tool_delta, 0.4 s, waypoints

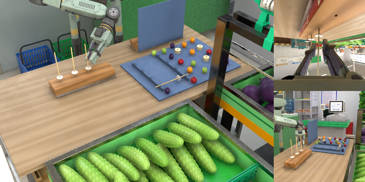R -221 821 1315, -40 50 -77, 89 0 -46, 20. Base. Camera 934, -1 61 79, 100 1 0

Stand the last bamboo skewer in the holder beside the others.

R484539428506520504500 B500500500
